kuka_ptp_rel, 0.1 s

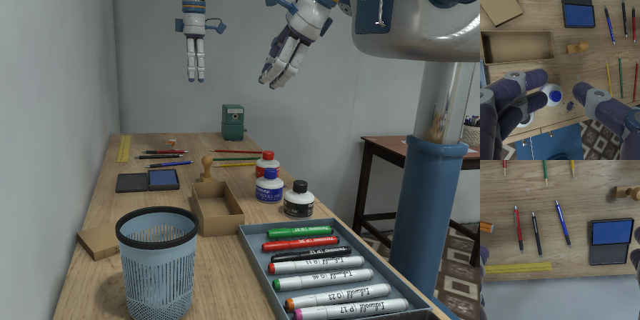R joints 130 -18 76 13 -52 -82, 622 -98 255, 1 -1 -100, 3 100 -1, 126, tips 0 -75 146, 12 74 147, -12 74 147. L joints 155 38 121 -10 -15 71, 526 242 283, 36 -41 -84, -17 -91 37, 21, tips 0 20 145, 12 -19 146, -12 -19 146. Torso joints 830. Camera 749 893 330, -25 -92 -30, -97 25 4

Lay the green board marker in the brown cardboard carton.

R: PTP_REL {A1 -0.02, A2 0.06, A3 0.01, A4 -0.02, A5 0.02, A6 -0.03}
L: PTP_REL {A1 -0.64, A2 -0.75, A3 -1.00, A4 -4.03, A5 -3.86, A6 4.60}
L: GRIP(21.3)
